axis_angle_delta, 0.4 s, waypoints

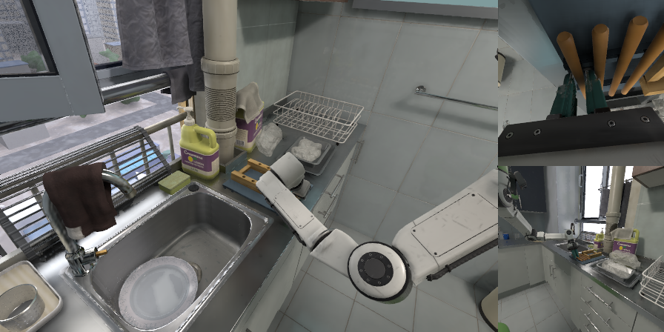R 779 -120 201, -5 -57 -82, 100 -9 0, 18. Base. Camera 617 566 780, 39 -73 -57, -86 -50 6

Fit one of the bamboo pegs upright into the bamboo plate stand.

position: 0.0 0.0 0.0; gripper: 0.0
base: 0.0 0.0 0.0
